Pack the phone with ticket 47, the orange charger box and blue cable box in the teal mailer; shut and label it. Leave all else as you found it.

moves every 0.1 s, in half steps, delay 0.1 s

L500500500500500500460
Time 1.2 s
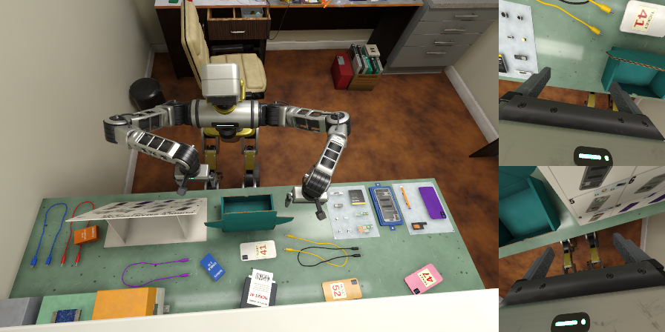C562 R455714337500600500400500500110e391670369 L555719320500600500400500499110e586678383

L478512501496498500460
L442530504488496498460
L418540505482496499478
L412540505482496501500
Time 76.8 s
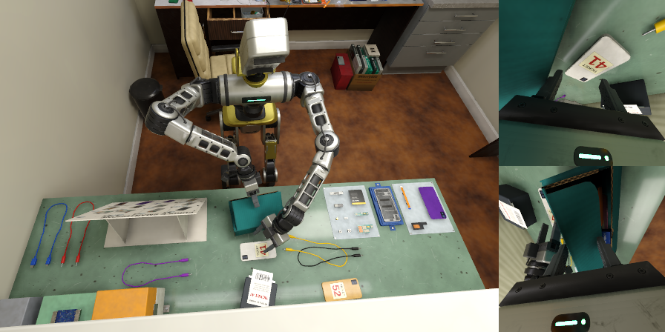C562 R511731326524588458480546586055e436651365 L516749290452584473550500413069e576686367

R496544510514500503500
R495534516522500505500
R495522514530500507500
R498510508522500505500
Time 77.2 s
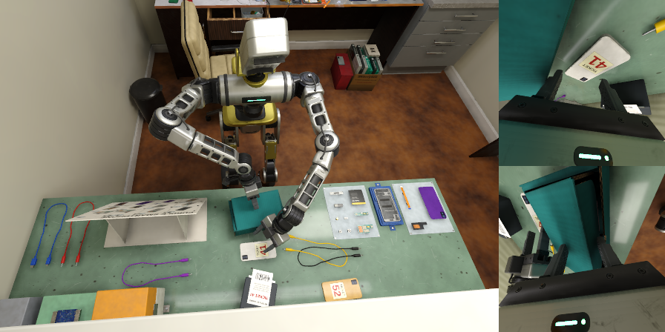C562 R510737329521594472479532592055e437655363 L516749290452584473550500413069e576686367

hold
hold
hold
R495490520502500500505
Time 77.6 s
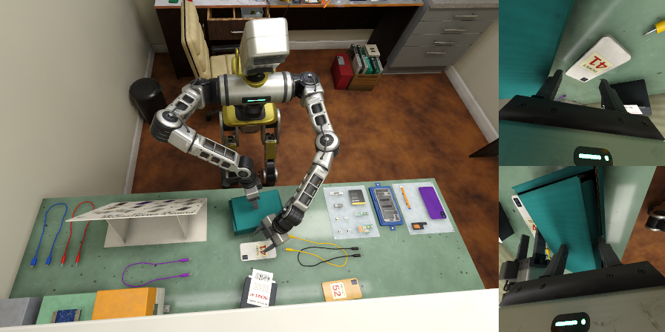C562 R510737329520595475479529593055e437655363 L516749290452584473550500413069e576686367

R491476536
R492474542502502500500
R491486538
R493512530e498490506
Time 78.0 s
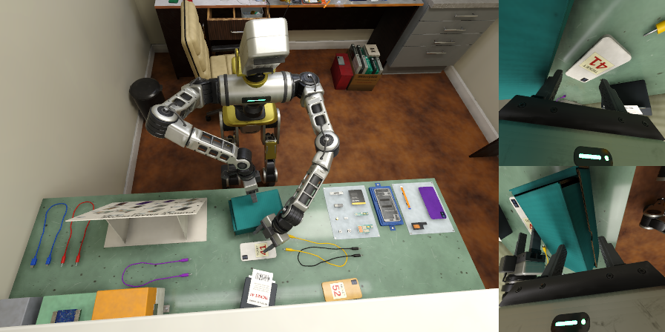C562 R509733337520595476479528594060e433651365 L516750291452584473550500413070e576686367

R495536522
R499542514
R498538508
R498530504
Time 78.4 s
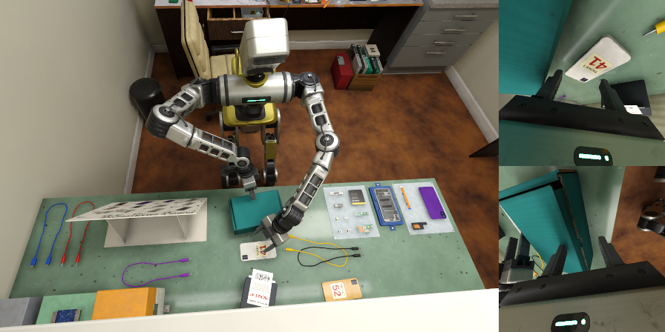C562 R508741340520595476479528594060e435653364 L516750290453584473550500413070e576686367

R500526504
R500522502
R500516500
R500510500
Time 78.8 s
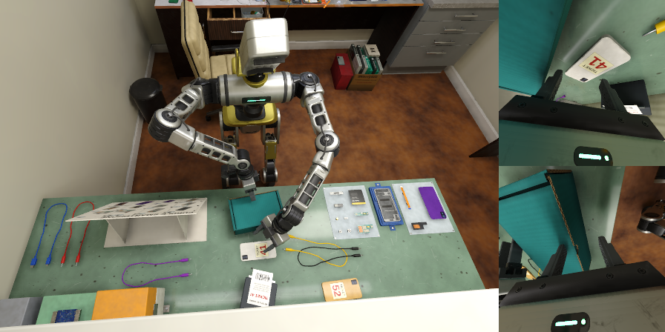C562 R508745341520595476479529594060e436655363 L516749290453584472550500413070e576686367

hold
hold
R492474508502498502500 L520470495498500498496
R485442515502492502500 L538444491494502494500
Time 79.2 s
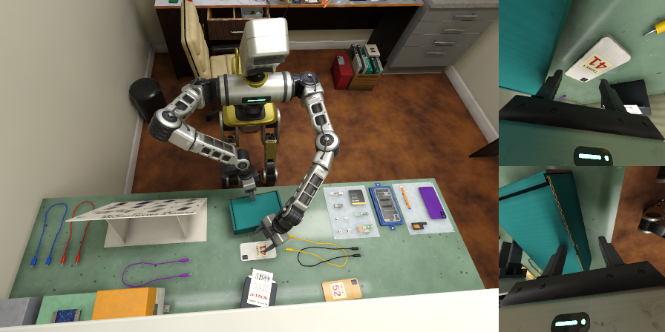C562 R507743342519595476479528594060e435654364 L518747290453584472550499413066e578684367

R482436507500476502500 L531452485477508487496
R482454497498460504500e461490519 L513480479465512477500
R479472481498452504500e462504513 L503494472459512472496
R477482471498450504500 L499496472457512472500
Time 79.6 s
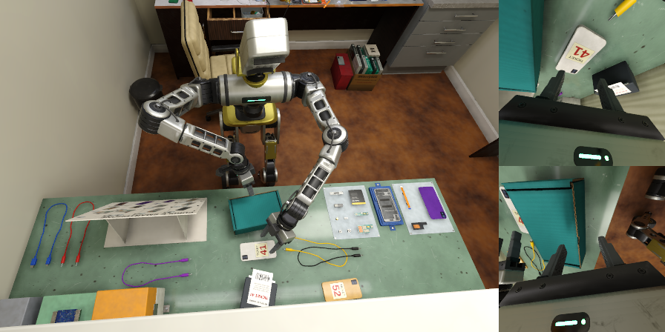C562 R503732341523595480454529584060e426651368 L522741285463582456541472413058e580676368

R475490467496450504500 L499498472457512470496
R475492465496452506500 L497500472459512470500e468472499
R477496467498452506500 L495498474461512473496e472484499
R479498467498454504500 L497498476461512473500e476494497
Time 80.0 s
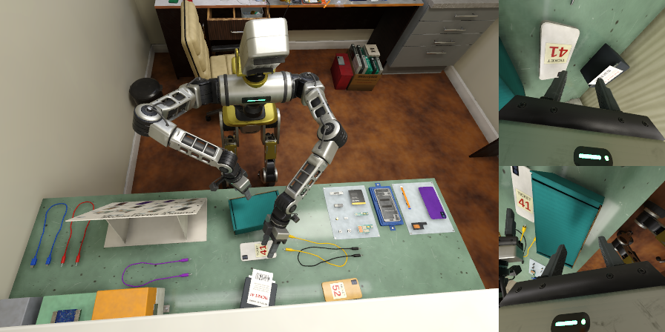C562 R497730333526596489423527558060e420657368 L522740279476569432521435427050e575670368

R479498467496454504500 L495500476461512473496e488510498
R479498469496454504500 L493500476461512475500e504536496
R477500467496454504500 L495498476459512474496e514558493
R477500465496452506500 L497496474457512472500e516568495
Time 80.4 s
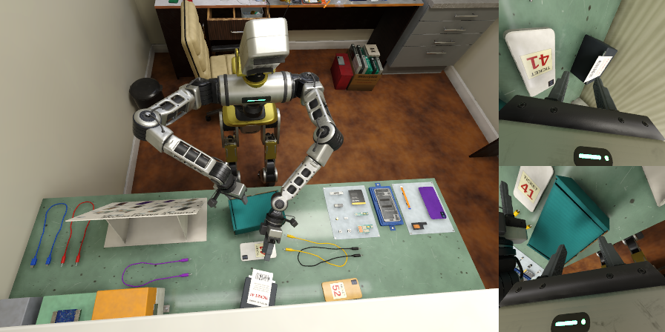C562 R493730326526596495409526531060e419662367 L520740275481553417502416446042e574677367

R475498465496450506500 L497496480467508479500
R475496465496450504500
R475496465496452504500 L498498498496502498500
R475494465496452506500
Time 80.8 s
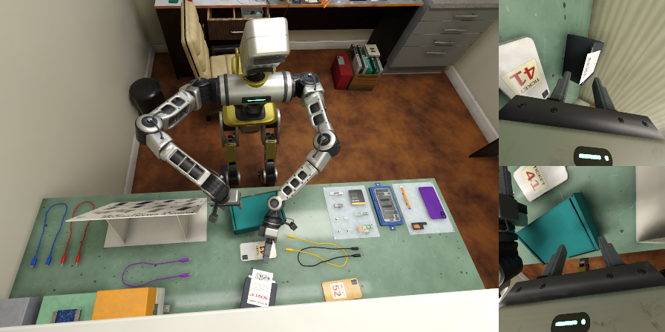C562 R487729318523597502403523495060e421666365 L520740272482542411492409459042e575684367

R481494475498464504500
R492498490500484502500
R498500498
R500500500498500500500
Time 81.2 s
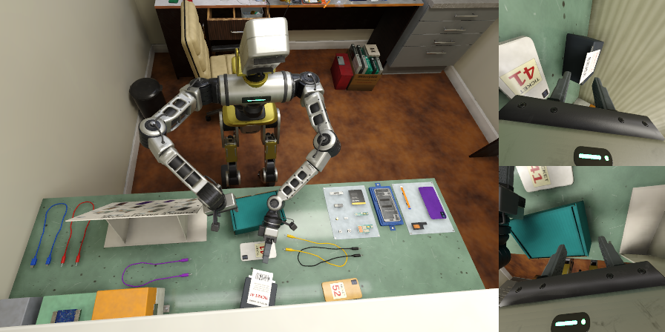C562 R484728315521598505405521479060e423667364 L520740272481542411492409459042e575684367

hold
hold
L497504484
L494508456502498498500
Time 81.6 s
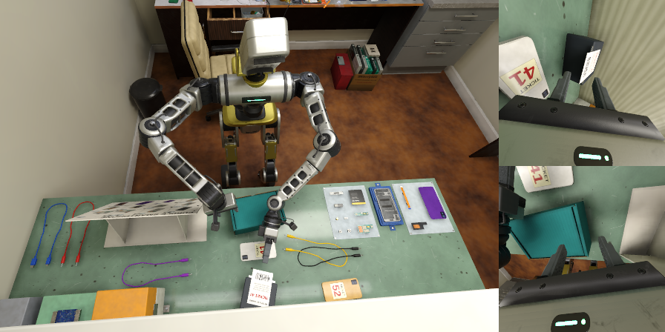C562 R484728315521598504405521479060e422667364 L520740271481542411492409459042e574684366

L492508446
L490502454
L495500470
L498498488
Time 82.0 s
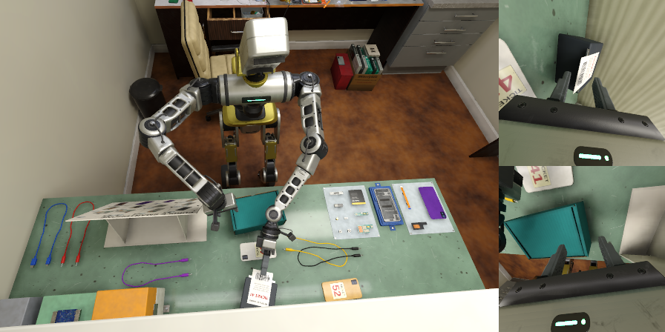C562 R484728315521598504405521479060e422667364 L518741261483543411491410458042e563689366

hold
hold
hold
hold
R500500500500500500460 L500500500500500500460
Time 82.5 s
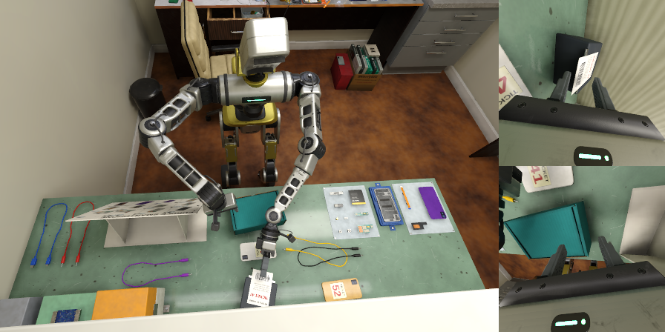C562 R484728315521598504405521479060e422667364 L518741261483543411491410458042e562689366

R500500500500500500460 L500500500500500500460
R500500500500500500460 L500500500500500500464
R500500498500500500480
R500502498
